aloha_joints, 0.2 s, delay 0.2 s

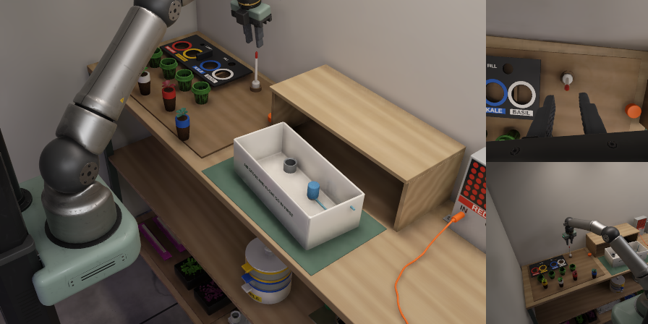R joints -21 48 2 53 -4 69 13, 701 252 174, 17 3 -98, 18 -98 0, 30. Torso joints 513. Base. Camera -201 -912 921, 46 62 -63, 80 -59 0
[-0.361, 0.844, 0.033, 0.919, -0.063, 1.209, 0.219, 0.27, 0.513, 0.000, 0.000, 0.000]

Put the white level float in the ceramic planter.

[-0.359, 0.875, 0.032, 0.929, -0.063, 1.168, 0.219, 0.27, 0.513, 0.000, 0.000, 0.000]
